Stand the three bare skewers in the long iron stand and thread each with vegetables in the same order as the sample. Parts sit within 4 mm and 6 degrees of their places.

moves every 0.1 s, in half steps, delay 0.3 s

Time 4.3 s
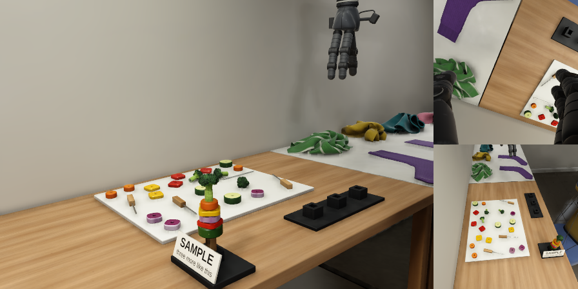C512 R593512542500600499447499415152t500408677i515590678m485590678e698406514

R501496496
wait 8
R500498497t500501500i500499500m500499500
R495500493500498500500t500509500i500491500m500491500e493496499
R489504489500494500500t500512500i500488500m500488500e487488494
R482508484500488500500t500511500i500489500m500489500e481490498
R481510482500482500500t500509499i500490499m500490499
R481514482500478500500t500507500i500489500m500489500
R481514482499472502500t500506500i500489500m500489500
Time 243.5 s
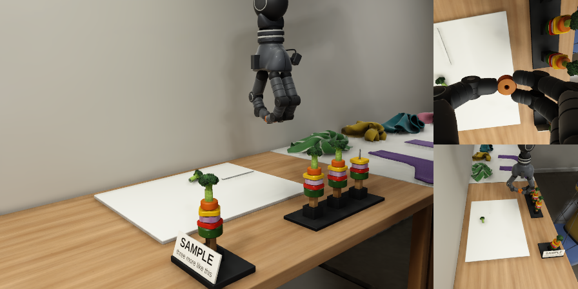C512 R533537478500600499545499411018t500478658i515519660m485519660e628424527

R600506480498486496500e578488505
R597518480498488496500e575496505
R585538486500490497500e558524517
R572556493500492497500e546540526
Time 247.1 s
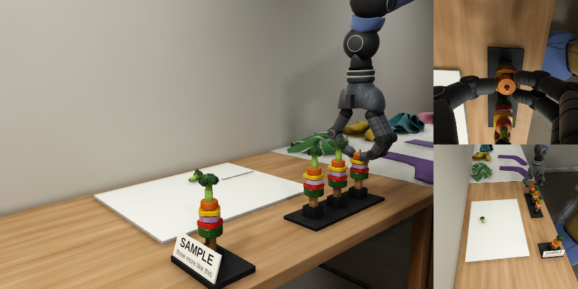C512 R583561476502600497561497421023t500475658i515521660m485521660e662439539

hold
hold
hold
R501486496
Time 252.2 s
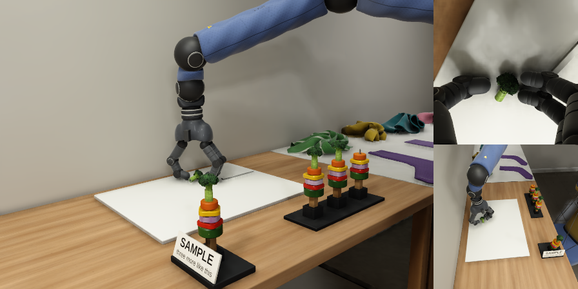C512 R482585519502600499594497466037t500468658i515528659m485528659e583457519

R500496497t500504500i500496500m500496500
Rt500502502i500498502m500498502
Rt500494502i500508502m500509502
Rt500492503i500510502
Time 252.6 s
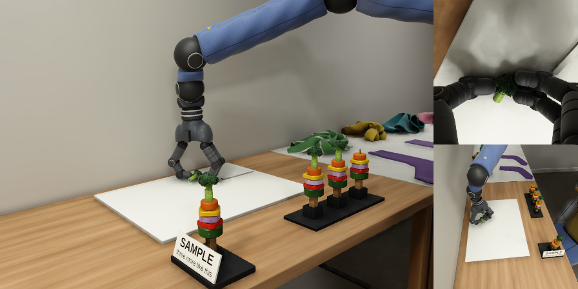C512 R482585519503600499594497466023t500475656i515521658m485521658e583457519

Rt500490503
Rt500493503i500504501
Rt500494502i500501500
hold
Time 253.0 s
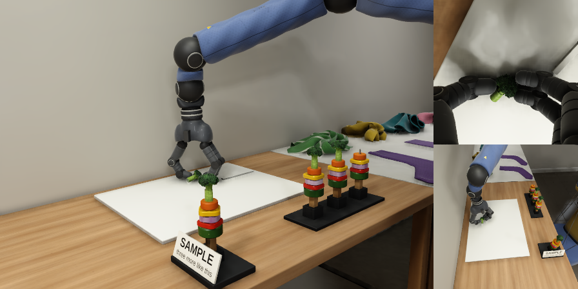C512 R482585519503600499594497466029t500473657i515525660m485525660e583457519

R500500497500494500500
R498500496500488500500
R497500495501488498500t500498502
R498500496501492498500t500499502
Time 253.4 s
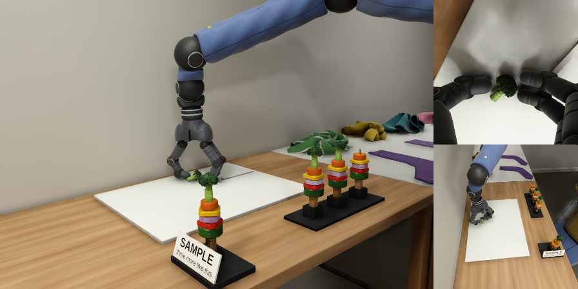C512 R482585519502600499594497466038t500469658i515529660m485529660e583457519

hold
Rt500500502
hold
R502500497498508499500t500501500i500499500m500499500
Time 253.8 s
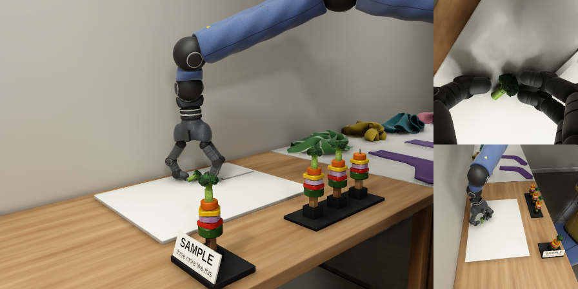C512 R481584518502600500596498473038t500468659i515529660m485529660e582456518

R501496496498520499500t500504498i500497499m500497499
R501496496500528500500t500506497i500495498m500496498
R501496496500530500500t500508497i500494498m500494498
R501496496500522500500t500507498i500495499m500495499
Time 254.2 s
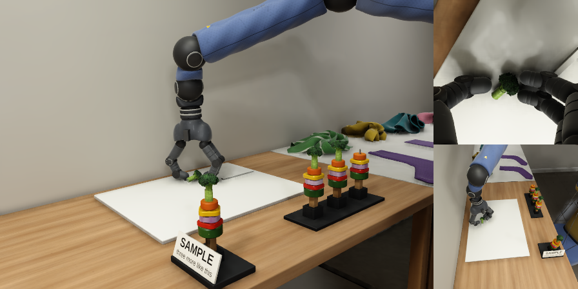C512 R481584518502600499595498469037t500469659i515528660m485528660e582456518

R501498496501510498500t500497502i500501502m500502502
R501502496t500499501i500499501m500500501
R501500496500500500500t500498502i500501502m500501502
Rt500502500i500498500m500498500
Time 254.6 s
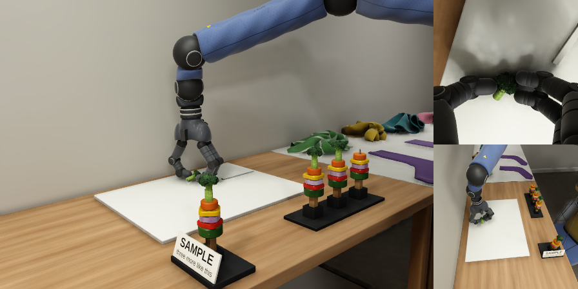C512 R481584518502600499588498452023t500477656i515523658m485523658e583458519

Rt500500501i500501501m500500501
Rt500505501i500495500m500495500
hold
Ri500495500m500495500
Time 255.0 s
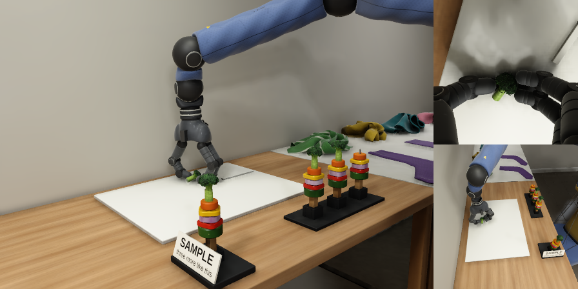C512 R481585518502600499588497452026t500475658i515523660m485524660e583459519

Rt500498500i500500499m500495500
Ri500500499m500495500
Rm500495500
Rm500495500
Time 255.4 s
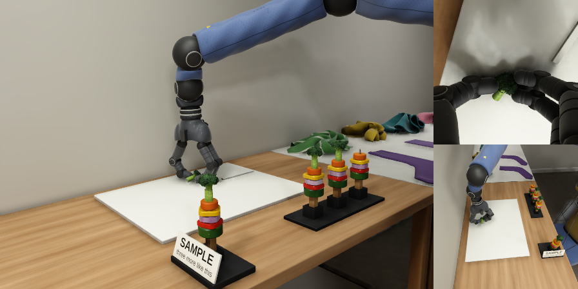C512 R481584518502600499588498452019t500478659i515520661m485519660e583459519

Rm500495500
Rm500495500
Rm500495500
Rt500501500m500500499
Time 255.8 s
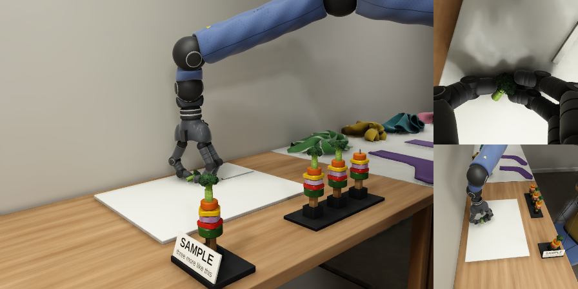C512 R481585518502600499588497452018t500476658i515521660m485513660e583459519

Rt500504499i500498499m500499499
Rt500507498i500495498m500498498
Rt500508497i500494498m500496498
Ri500493497m500496498
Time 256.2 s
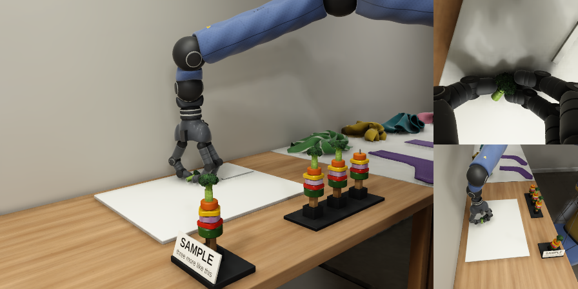C512 R481585518502600499588497452016t500477658i515521660m485509659e583459519

Rt500507497i500492497m500495498
hold
hold
R500486497t500507497m500495498
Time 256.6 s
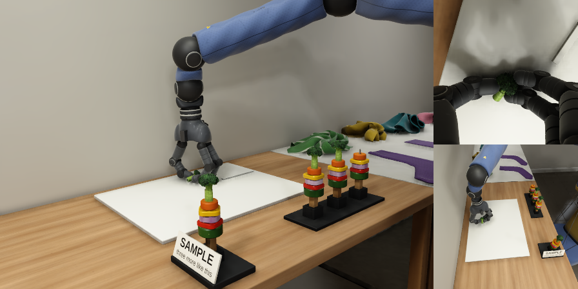C512 R481585518502600499588497452011t500480657i515520660m485508659e583459519

R504472495500502500500
R524458489496510505500
R546448480491522508500e572482541
R563448475483538512500e599486555
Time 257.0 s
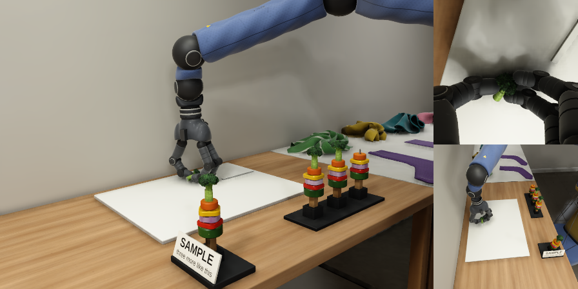C512 R481583518502600499588497452010t500481658i515519659m485507659e583458519

R567456474479550514500e617508564
R568460472474556513500e628530567
R569462470469558511500e636542564
R572462470465560508500e639548556
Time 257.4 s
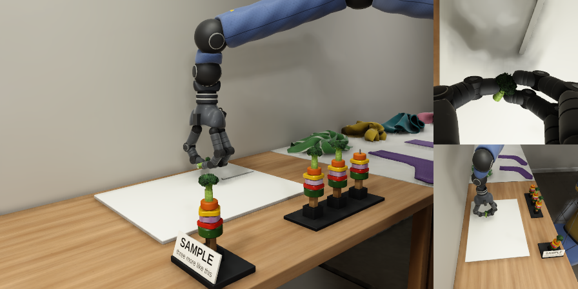C512 R491573513494599491575499434009t500481658i515519659m485507659e598454527

R575462470462560506500e641554547
R576462468461560505500e643556539
R579462468456562501500e649558531
R579464468452560500500
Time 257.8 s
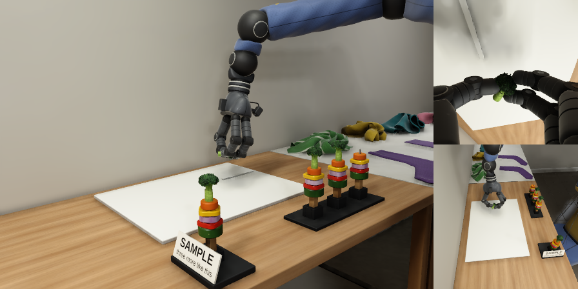C512 R506565507478595476539486409009t500481658i515518659m485507659e628460541

R580466466450558496500
R581466465445556492500
R578466465443552491500
R580470466442550490500
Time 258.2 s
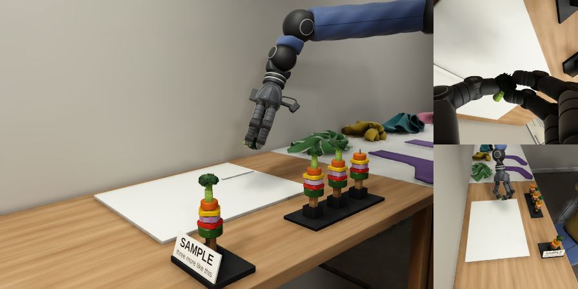C512 R523557500462584461496456410009t500481658i515518659m485507659e660472547

R580470466439548487500
R581470465437544486500
R581472465435540482500
R581474465434538481500
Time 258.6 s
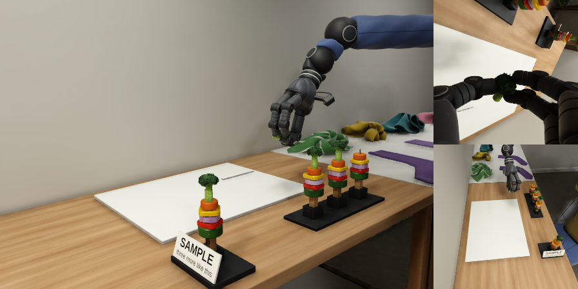C512 R540550492449568447460427445008t500481658i515518659m485507659e691484546

R578476465434534481500
R580478463430530478500
R580482463429526477500e605516440
R578488465435520476500e595516440
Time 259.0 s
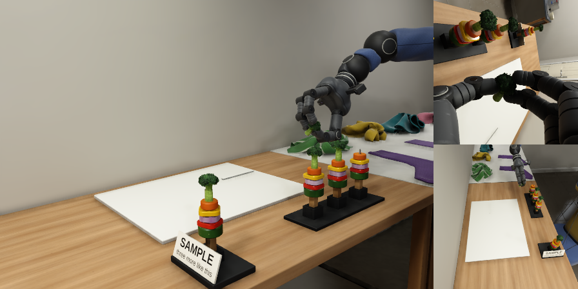C512 R557543485439548437440420498009t500481658i515518659m485507659e719491537

R573498466445516479500
R561510471458510485500
R536518483476504491500
R511518493491500495500
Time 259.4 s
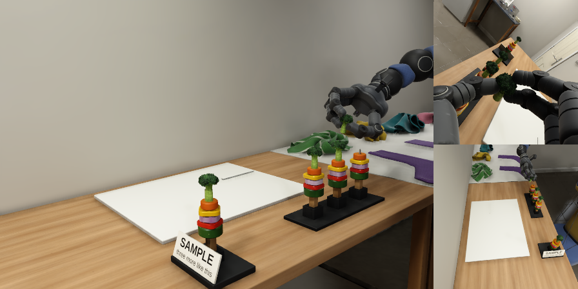C512 R574539477433527431431443545009t500481658i515518659m485507659e742494524

R501512496i500493498
Rt500504498i500495499m500497498
R502496497
hold
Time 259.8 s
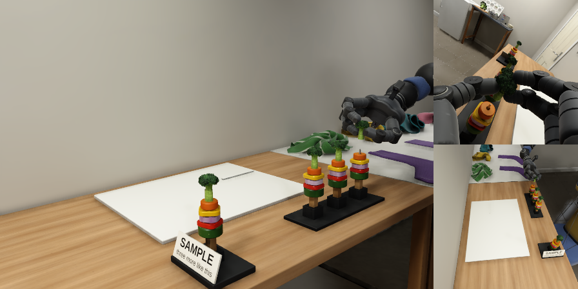C512 R581543474432520429429456555009t500481658i515519659m485507659e750494518

Rt500505498
hold
R501502498
R501510498497500498500
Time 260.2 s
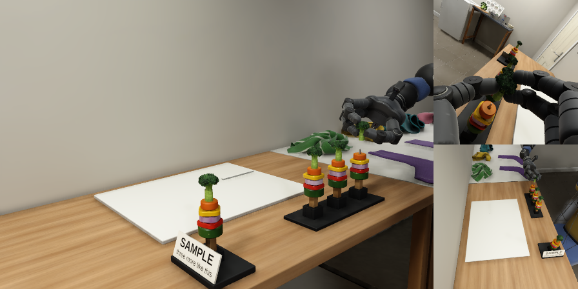C512 R581543474432520429429456555010t500480658i515519660m485507659e750494518

R503514500495500496500
R503516500498500496500
R500512497498500496500
R497508495
R495506493
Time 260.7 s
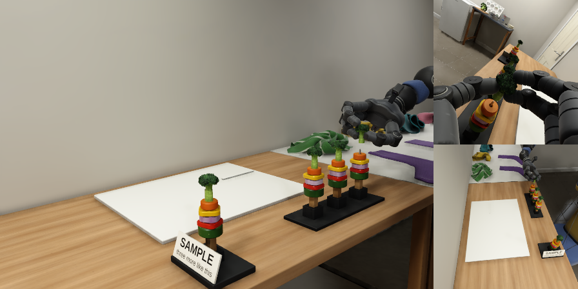C512 R581545475433520429429458556010t500480658i515519660m485507659e749494519

R492506494
R495506493
R500506497
R503506500
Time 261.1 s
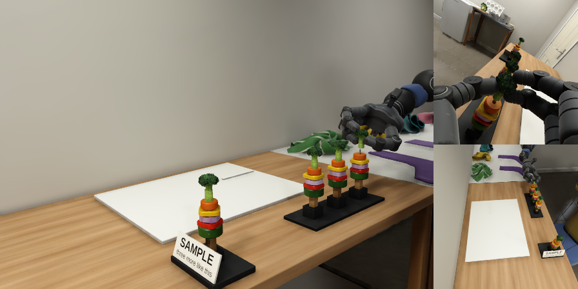C512 R581548474433520429428460556010t500480658i515519660m485507659e748494520

R504508498t500504498
Rt500502499i500497499m500499499
R501500498t500499500i500501500m500501500
Rt500498500i500502500m500502500
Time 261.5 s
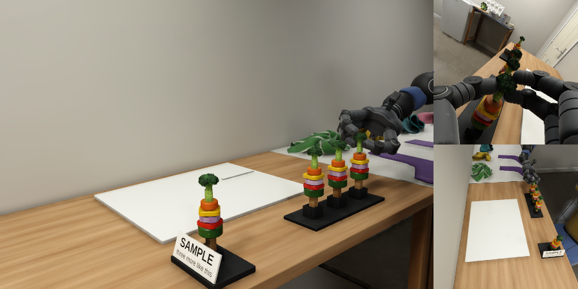C512 R580550474433520429428460556010t500480658i515519660m485507659e747494521

Rt500497500i500503500m500503500
Rt500496500i500504500m500504500
Rt500491500i500510499m500516500
Rt500491501m500518500
